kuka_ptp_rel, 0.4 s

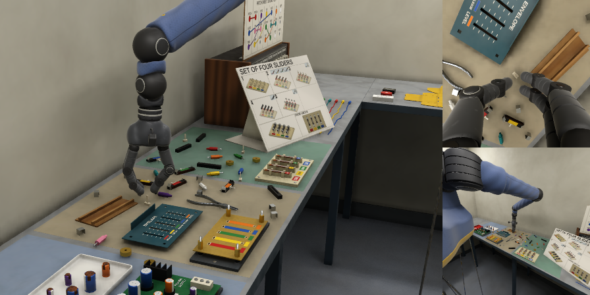R joints 80 44 -106 81 -60 -3 128, 836 -361 902, 6 7 -100, 100 -2 6, 14, tips 0 -19 176, 15 18 178, -15 17 178. Torso joints 925. Base. Camera 902 998 1465, -18 -93 -32, -98 18 2

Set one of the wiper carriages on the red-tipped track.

PTP_REL {A1 -0.64, A2 -0.24, A3 -0.03, A4 -0.81, A5 0.54, A6 0.04, A7 -0.78}
GRIP(14.3)
